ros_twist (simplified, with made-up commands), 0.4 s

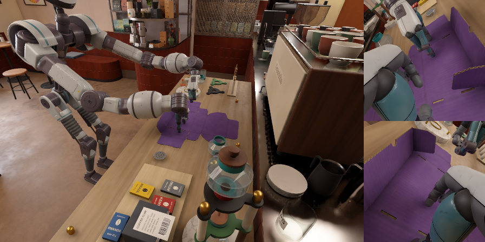R 884 -104 22, 1 0 -100, 1 100 0, 46, tips 22 13 153, 21 103 154, 8 54 91. L 891 120 83, 9 -2 -100, -20 98 -4, 21, tips 25 -29 133, 25 -88 135, 8 -54 93. Base. Camera 1145 -990 693, -23 79 -57, 96 29 1

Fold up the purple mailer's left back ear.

right_twist: {linear: {x: 0.000, y: 0.000, z: 0.000}, angular: {x: 0.00, y: 0.00, z: 0.00}}
right_gripper: {position: 0.047}
right_thumb: {thumb_x: 0.000, thumb_y: 0.000, thumb_z: 0.000}
right_index: {index_x: 0.000, index_y: 0.000, index_z: 0.000}
right_middle: {middle_x: 0.000, middle_y: 0.000, middle_z: 0.000}
left_twist: {linear: {x: 0.141, y: 0.090, z: -0.095}, angular: {x: -0.19, y: -0.21, z: 0.21}}
left_gripper: {position: 0.022}
left_thumb: {thumb_x: 0.000, thumb_y: 0.000, thumb_z: 0.000}
left_index: {index_x: 0.000, index_y: 0.000, index_z: 0.000}
left_middle: {middle_x: 0.000, middle_y: 0.000, middle_z: 0.000}
cmd_vel: {linear: {x: 0.000, y: 0.000}, angular: {z: 0.000}}
